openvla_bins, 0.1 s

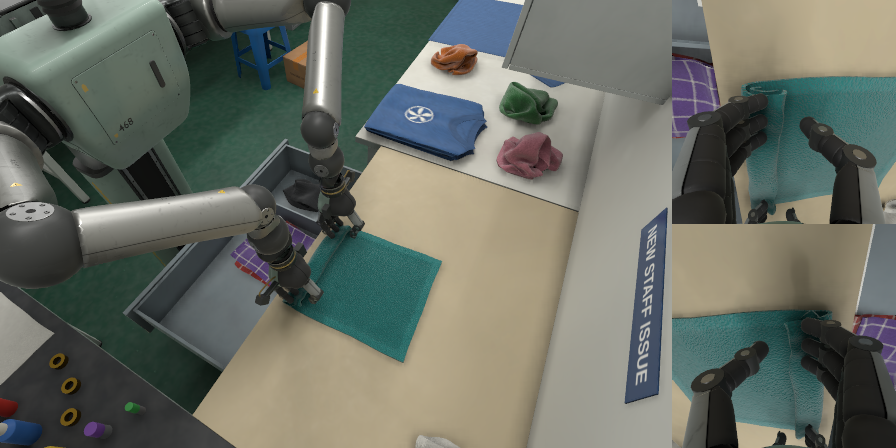R -75 164 836, 21 63 75, -84 -27 46, 34, tips 0 -26 145, 23 26 146, 0 26 147, -23 25 147. L 21 16 938, 18 65 73, 85 27 -45, 33, tips 0 26 145, 23 -25 147, 0 -25 147, -23 -25 147. Base. Camera 1592, -4 -59 -81

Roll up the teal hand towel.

126 126 128 129 126 130 68 128 128 128 128 128 128 128 128 128 128 128 128 126 126 127 130 125 130 66 128 128 128 128 128 128 128 128 128 128 128 128 128 128 128
